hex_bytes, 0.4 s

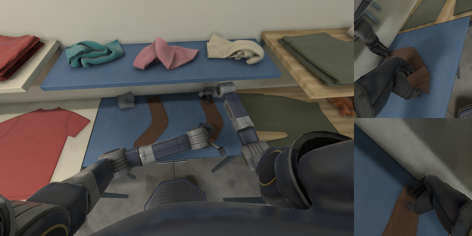R 183 647 537, 0 100 1, -21 -1 98, 24, tips 14 25 125, 21 65 126, 4 65 125, -12 68 121, -28 67 109. L 152 648 276, 2 100 2, -58 3 -81, 48, tips 15 -11 125, 21 -74 126, 4 -73 125, -12 -73 122, -28 -78 110. Base. Head -10 58. Camera 1463, 0 85 53, 100 0 0

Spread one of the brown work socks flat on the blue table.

80D7C880C800800800EB98018498038007AC8018007B38008007C28008087B280080F7DF800800800800A5D7FF7F280080084E8028008527FF80084E8007FF843800800800800800800
